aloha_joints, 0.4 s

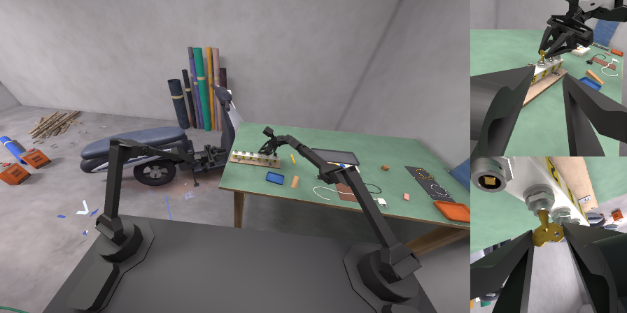R joints 27 61 33 37 52 -53, 643 -60 896, 29 68 -67, -92 39 1, 26. L joints 20 33 105 127 58 33, 540 143 947, 45 -89 -6, -89 -45 0, 26. Camera -124 10 1514, 74 8 -66, 11 -99 0
[0.357, 0.571, 1.831, 2.209, 1.008, 0.569, 0.40, 0.477, 1.065, 0.573, 0.646, 0.913, -0.931, 0.40]

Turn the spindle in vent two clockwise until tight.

[0.357, 0.571, 1.831, 2.209, 1.008, 0.569, 0.40, 0.549, 1.056, 0.526, 0.289, 0.922, -0.470, 0.34]
